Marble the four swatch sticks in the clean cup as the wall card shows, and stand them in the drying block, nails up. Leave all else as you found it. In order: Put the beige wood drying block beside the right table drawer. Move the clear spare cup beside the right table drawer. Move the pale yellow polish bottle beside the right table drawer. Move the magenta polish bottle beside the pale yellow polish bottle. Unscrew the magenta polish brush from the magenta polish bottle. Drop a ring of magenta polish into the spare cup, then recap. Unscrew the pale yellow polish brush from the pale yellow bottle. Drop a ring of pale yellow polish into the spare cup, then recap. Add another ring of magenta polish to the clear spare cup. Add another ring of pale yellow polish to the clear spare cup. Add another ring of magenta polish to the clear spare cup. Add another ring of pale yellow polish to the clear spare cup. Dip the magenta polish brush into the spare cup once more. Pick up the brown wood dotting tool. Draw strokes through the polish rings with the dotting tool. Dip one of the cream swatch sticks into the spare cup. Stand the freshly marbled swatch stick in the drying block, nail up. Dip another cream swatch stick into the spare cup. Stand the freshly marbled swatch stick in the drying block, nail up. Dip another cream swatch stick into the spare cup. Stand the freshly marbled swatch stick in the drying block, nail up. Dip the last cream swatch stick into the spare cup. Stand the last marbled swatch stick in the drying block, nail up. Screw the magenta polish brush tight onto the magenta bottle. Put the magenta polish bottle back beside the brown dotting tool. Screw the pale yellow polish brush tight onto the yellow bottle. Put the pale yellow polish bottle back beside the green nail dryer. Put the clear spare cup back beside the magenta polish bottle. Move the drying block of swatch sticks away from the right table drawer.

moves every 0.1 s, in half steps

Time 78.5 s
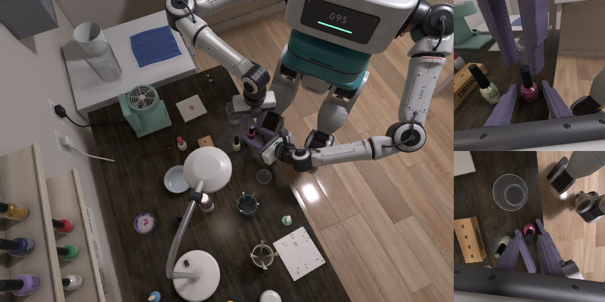C566 R515724373500600500599500512034e461646425 L512744376441550563573500569054e624688342

R493450495500542500500
R489478491500574500500
R487494490500588500500
R486500488500592500500 L502500500
R486502488500592500500e500496500 L507494493
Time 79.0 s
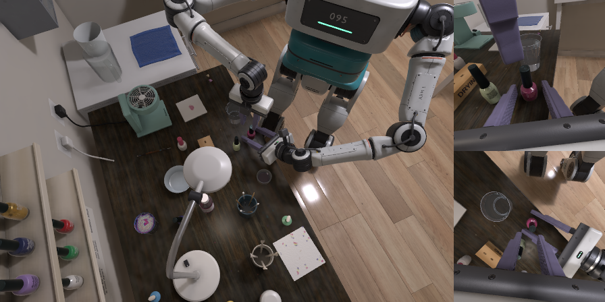C566 R511719371500600500583500444034e461643426 L513744376441550563573500569054e624688342

R489502489500592500500e500494500 L516486482
R488502487500592500500e502496498 L528476468
R486502488500592500500 L533468459500500500495
R486502488500592500500 L519470447
R487502490500592500500 L496474440
